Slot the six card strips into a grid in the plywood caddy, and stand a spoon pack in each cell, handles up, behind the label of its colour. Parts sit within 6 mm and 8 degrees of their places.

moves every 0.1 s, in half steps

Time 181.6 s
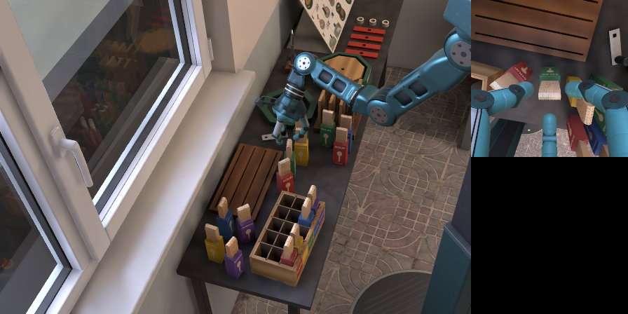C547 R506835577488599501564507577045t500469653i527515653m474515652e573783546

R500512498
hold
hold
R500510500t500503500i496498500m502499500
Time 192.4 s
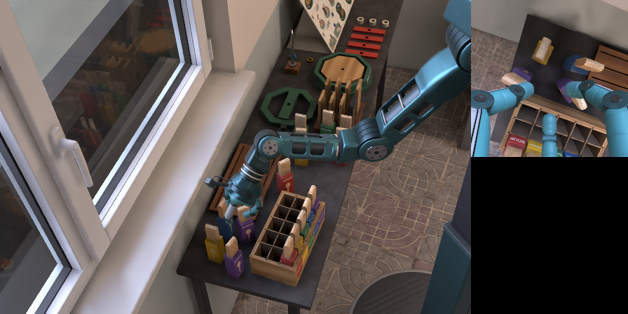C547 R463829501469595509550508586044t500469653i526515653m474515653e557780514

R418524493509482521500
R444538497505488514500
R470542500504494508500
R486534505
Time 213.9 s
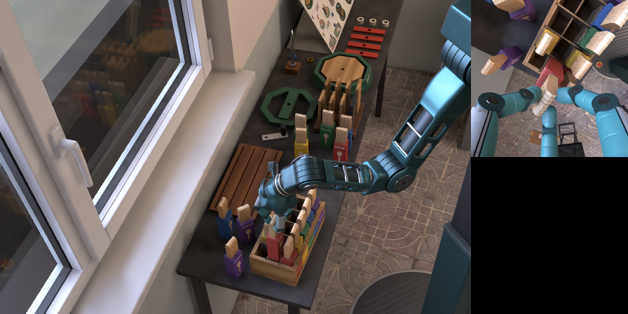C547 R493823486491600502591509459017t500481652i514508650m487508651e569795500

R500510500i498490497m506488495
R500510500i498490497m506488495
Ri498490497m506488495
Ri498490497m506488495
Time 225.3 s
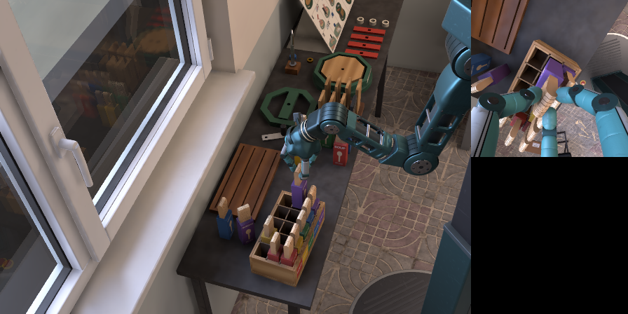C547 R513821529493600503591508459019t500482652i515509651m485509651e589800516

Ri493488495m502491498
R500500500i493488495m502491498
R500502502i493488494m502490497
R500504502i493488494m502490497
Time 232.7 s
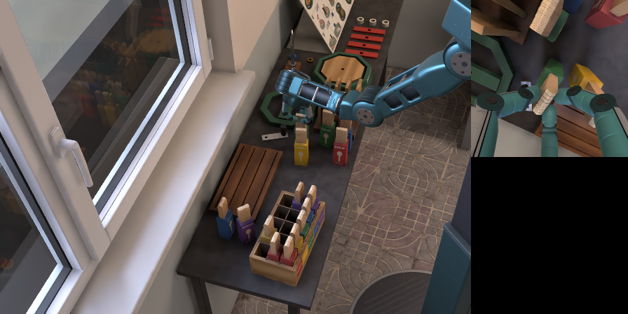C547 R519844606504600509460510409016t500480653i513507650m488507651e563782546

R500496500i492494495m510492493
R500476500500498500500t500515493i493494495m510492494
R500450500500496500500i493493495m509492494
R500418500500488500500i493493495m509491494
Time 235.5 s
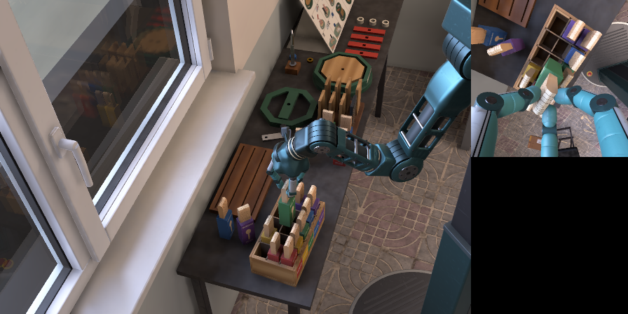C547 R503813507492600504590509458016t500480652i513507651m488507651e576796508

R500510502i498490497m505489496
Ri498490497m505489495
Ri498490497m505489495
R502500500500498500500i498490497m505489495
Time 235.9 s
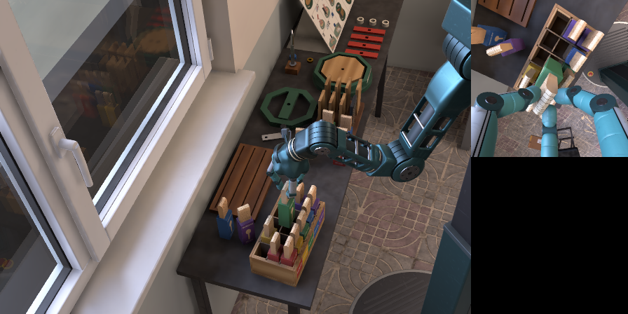C547 R503814507492600504590509458016t500480652i513507651m488507651e577796509

R502502500500498498500i498490497m505489495
R500506498500498496500i498490497m505489495
R498512498t500517492i498490497m505489495
R500520498500498498500i498490497m505489495
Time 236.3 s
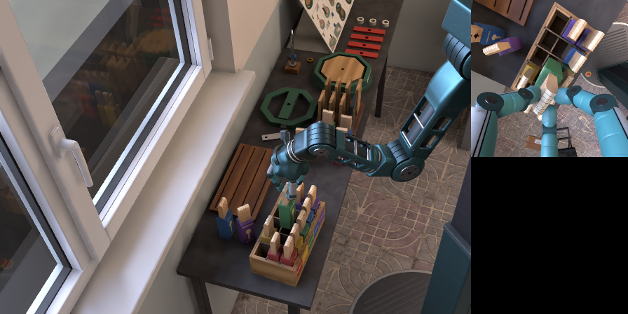C547 R503816507494600504591508459016t500480652i513507651m488507651e577796509

R500526498i498490497m505489495
R500526500i498490497m505489495
R500520500i498490497m505489495
R502514500i498490497m505489495
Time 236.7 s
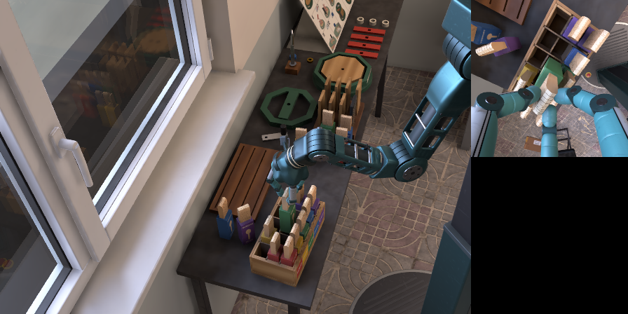C547 R503821507494600504591507460016t500480652i513507651m488507651e579797509

Ri498490497m505489495
R500502500i498490497m505489495
Ri498490497m505489495
Ri498490497m505489495
Ri498490497m505489495
R500500502i498490497m505489495
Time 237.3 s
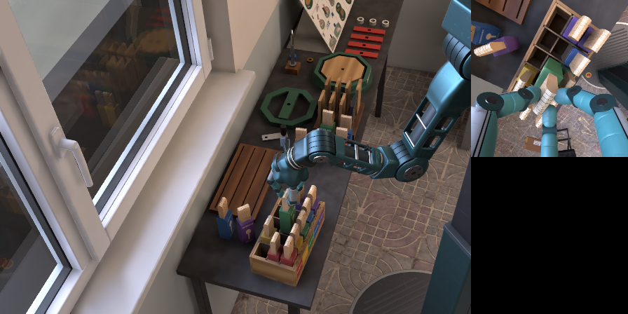C547 R503821507494600504591507460016t500480652i513507651m488507651e579797509

R500502502i498490497m505489495
R500508502i498490497m505489495
R500510502i498490497m505489495
R500510500i498490497m505489495
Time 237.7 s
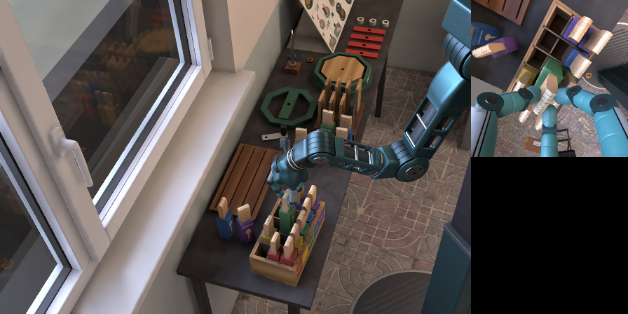C547 R503823507494600504591507460016t500480652i513507651m488507651e580797509

R500508500i498490497m505489495
R500506500i498490497m505489495
Ri498490497m505489495
Ri498490497m505489495
Ri498490497m505489495
R500502500i498490497m505489495
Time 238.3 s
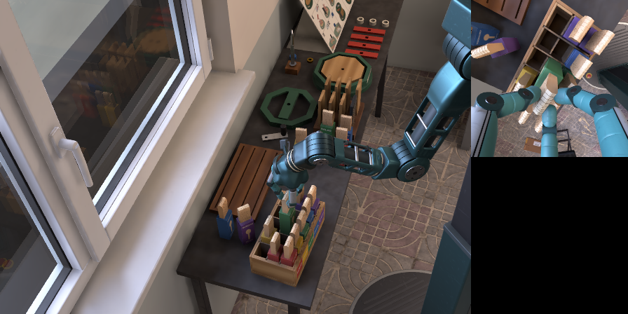C547 R503824507494600504591507460016t500480652i513507651m488507651e580797509

R500512500i498490497m505489495
R502524500i498490497m505489495
R502540500i498490497m505489495
R500552500i498490497m505489495
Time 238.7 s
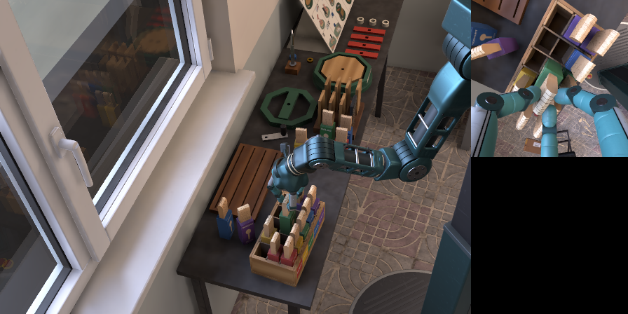C547 R503829507494600504591507460016t500480652i513507651m488507651e582798510

R500558500i498490497m505489495
R500554500i498490497m505489495
R502542500i498490497m505489495
R502526500i498490497m505489495
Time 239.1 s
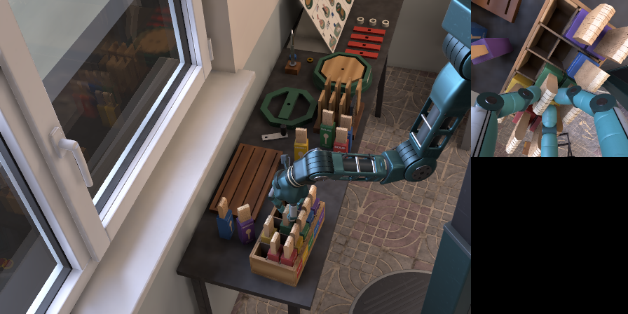C547 R503840507494600504591507460016t500480652i513507651m488507651e585799510

Ri498490497m505489495
R500502500i498490497m505489495
Ri498490497m505489495
Ri498490497m505489495
Rt500513494i497495498m505493497
Rt500504498i499498499m501497499
R500498500t500499500i501500500m499500500
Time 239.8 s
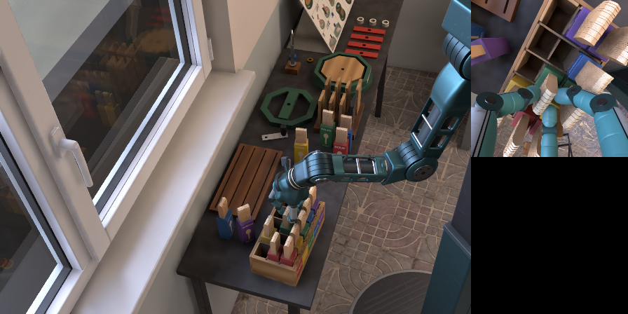C547 R503841507494600504591507460017t500479652i513508651m488507651e586799511

Rt500499500i501501500m499501500
Rt500499500i502501500m498501500
Rt500499500i503501500m498501500
Rt500495499i506504500m493504500
Rt500490499i511506501m488507501
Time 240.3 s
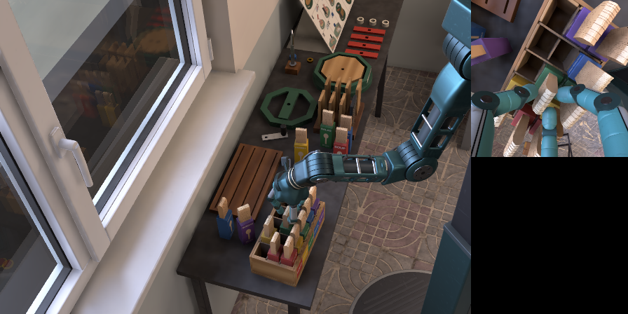C547 R503841507494600504591507460028t500474652i518510651m483510651e586799511

Rt500493500
Rt500498500i506504501
R500498500i503502501m496502500
R500488500m497501500
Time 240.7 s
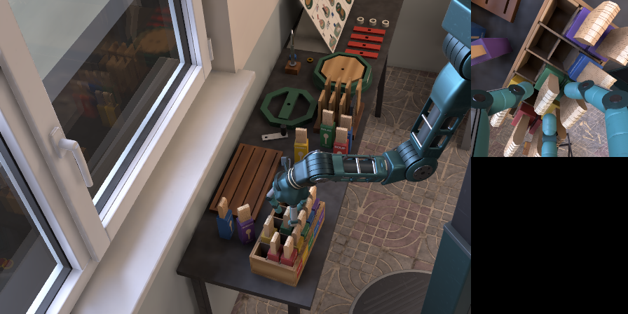C547 R503841507494600504591507460044t500469652i526515652m474515652e586799511

R500474500498502500500
R494446500498510500500
R484426503498520498500m500500501
R447438513496538496500m501500500
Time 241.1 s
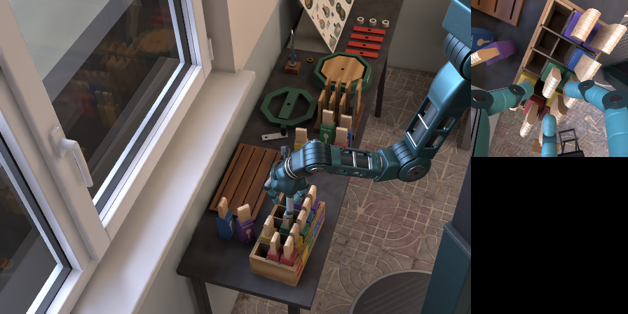C547 R500829508494600503587506450045t500469652i526515652m473516653e581798510

R414468523496552494500
R402488524498554496500
R410498523502552500500
R421504519504546502500
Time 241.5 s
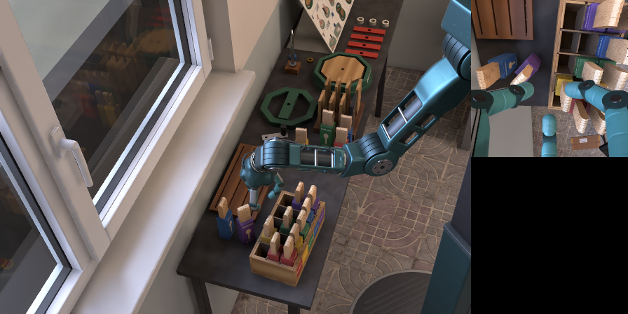C547 R481827512498600503562504422044t500469652i526515652m473515652e559787507

R433508516506540504500
R447518513506532504500
R463532510506524504500
R480542505504516504500
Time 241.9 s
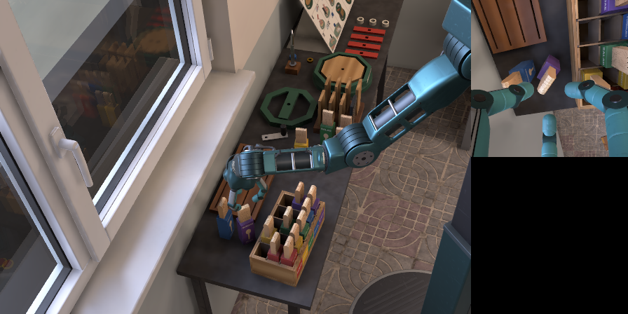C547 R472831515497600507545507411044t500469652i526515652m473515652e547776505

R494544502502510504500
R500528500
hold
hold
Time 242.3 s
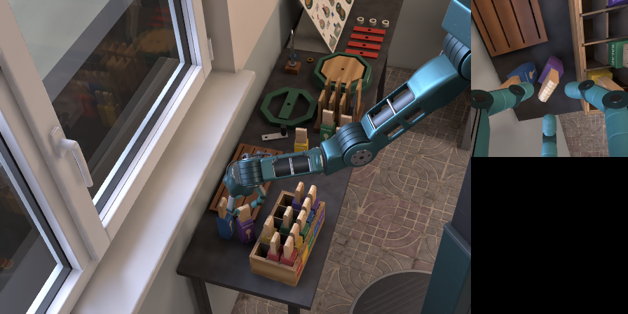C547 R471837515496600508541509409044t500469652i526515652m473515652e545774505

hold
R502510498502500500500t500502500i498499500m502499500
R502522498502498500500t500504500i496498500m504498500
R502530498t500504500
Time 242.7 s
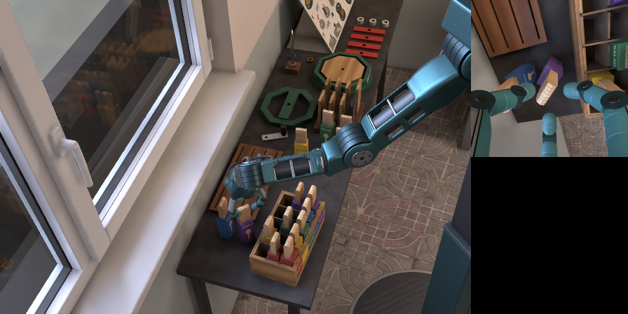C547 R471840515496600509542510410039t500472652i524514652m476514652e545774505

R502532500t500504500i496498500m504498500
R500524500t500504500i496498500m504498500
R500516500t500504500i496498500m504498500
Rt500504500i496498500m504498500
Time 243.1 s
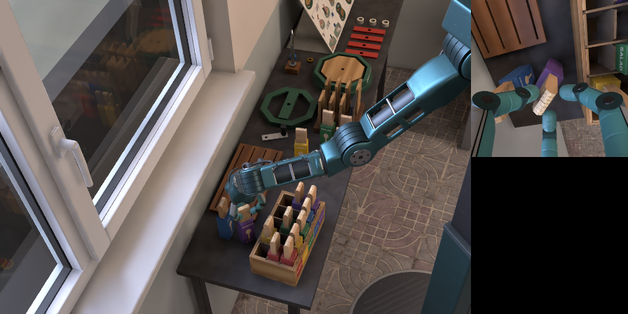C547 R471844515496600509542510410029t500477652i520511652m480512652e544773504

Rt500504500i496498500m504498500
Rt500504500i496498500m504498500
Rt500499500i496497500m504498500
Rt500503499i496498498m503498498
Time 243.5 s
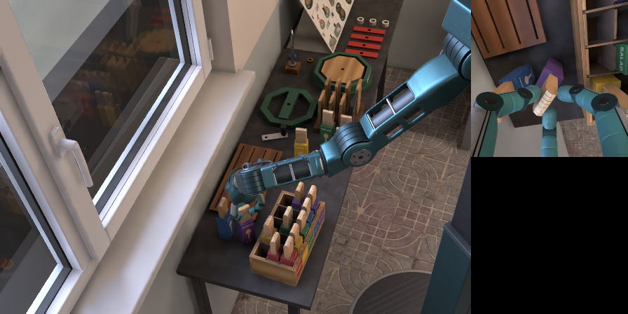C547 R471844515496600509542510410023t500478653i516509653m483510653e545773504

Rt500508496i491495495m508495495
Rt500514494i487492492m513492493
Rt500514494i488492493
Rt500514494
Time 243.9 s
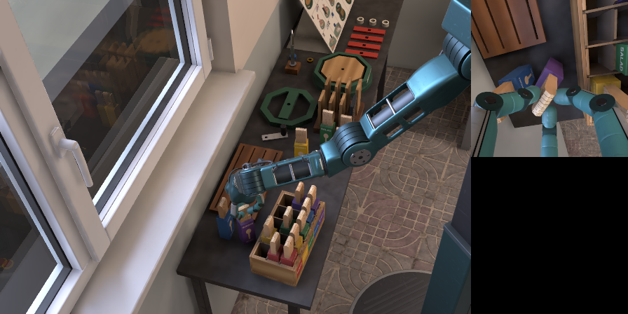C547 R471844515496600509542510410016t500479652i512507650m488507650e545773504

Ri489493493m511494493
R500496500t500514494
R500476500m510494494
R500452500498498498500
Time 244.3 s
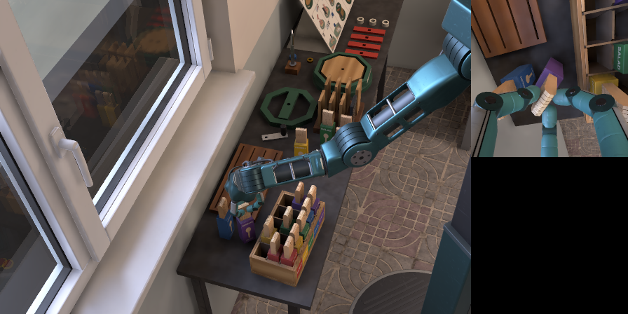C547 R471841515496600509542510410015t500479652i511507650m488507650e545774505

R500418500494490496500
R502392502490482493500
R511384509488472493500
R525396518488466495500
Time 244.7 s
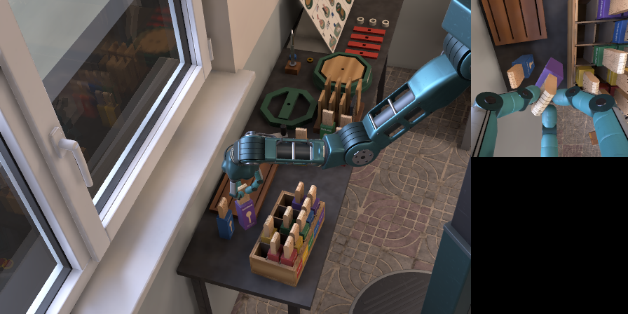C547 R473820515499600502555502417015t500479652i511506650m489507649e547776507

R544422527492462498500
R562450536496462500500
R580474543500458502500
R589490547504456504500
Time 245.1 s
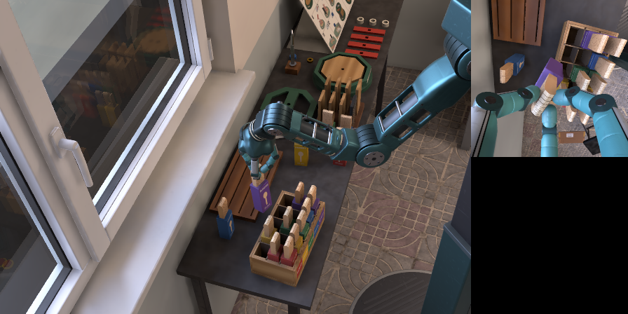C547 R486810523497600499577501436015t500479652i511506650m489506649e556785513

R593500550508456508500
R591506548510460509500
R570514538508472506500
R545520525506486502500
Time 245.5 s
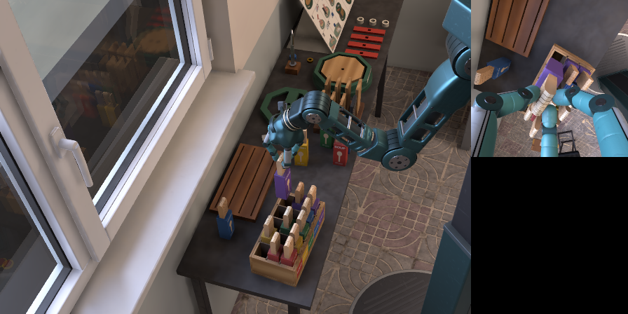C547 R503812532491600504590510457015t500479653i511506650m489506649e575795517

R519516511
R506508502
hold
hold
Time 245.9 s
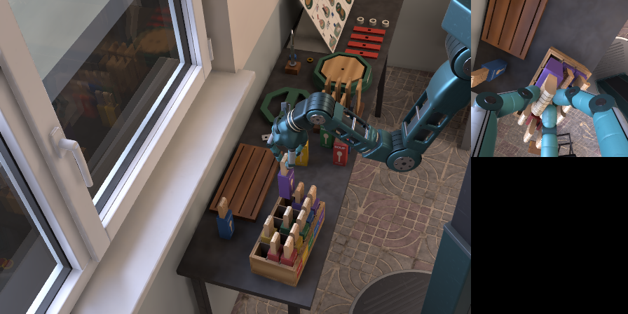C547 R504814533492600505590510458015t500479653i511506650m489506649e578797518

R502502502498498500500
R502506502498498502500
R502514502
R500522500500500502500
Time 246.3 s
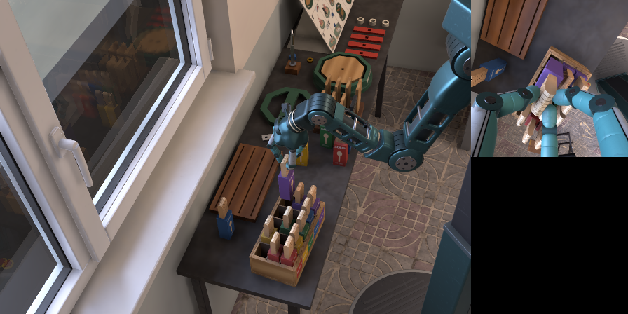C547 R505816533491600504590510458015t500479653i511506650m489506649e580797518

R500528500
R500528500
R502522500
R500512500
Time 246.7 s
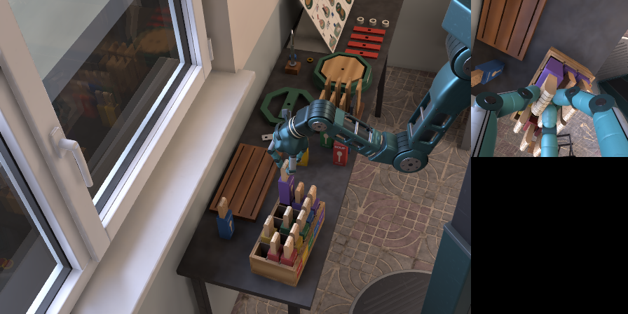C547 R504821533490599504590510458015t500479653i511506650m489506649e583798518

R500506500
hold
hold
hold
R502502500
